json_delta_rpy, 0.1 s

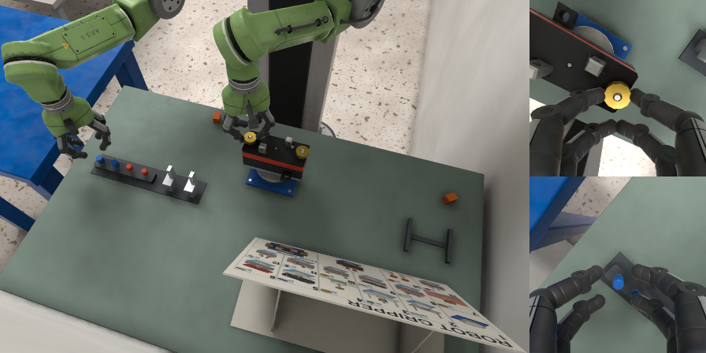R 498 -337 880, 0 0 -100, -72 70 0, 29, tips 19 -23 146, 18 22 146, -18 22 147, -18 -23 147. L 380 20 930, 0 0 -100, 48 -88 0, 23, tips 19 19 147, 18 -20 146, -18 -7 143, -18 5 142. Base. Camera 834 206 1603, -46 -15 -88, -30 95 -1

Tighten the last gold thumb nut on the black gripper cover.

{"left": {"position": {"x": -0.5, "y": 3.2, "z": 0.3}, "rotation": {"roll": 0.0, "pitch": 0.0, "yaw": -9.5}, "grip": 0.06, "thumb": {"thumb_x": 0.0, "thumb_y": 3.6, "thumb_z": 1.6}, "index": {"index_x": 0.0, "index_y": -4.5, "index_z": 2.0}, "middle": {"middle_x": 0.0, "middle_y": -1.6, "middle_z": 0.7}, "ring": {"ring_x": 0.0, "ring_y": 1.8, "ring_z": 0.8}}}
